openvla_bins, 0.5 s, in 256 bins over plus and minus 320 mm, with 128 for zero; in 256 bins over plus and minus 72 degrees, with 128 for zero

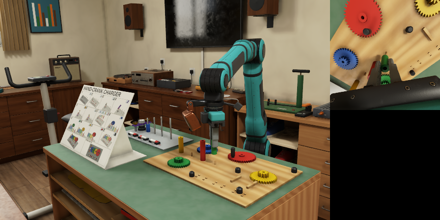R 176 117 1093, 4 98 22, 11 21 -97, 18. Camera 446, -4 -98 -22

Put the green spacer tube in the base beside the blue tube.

102 101 167 128 128 128 0
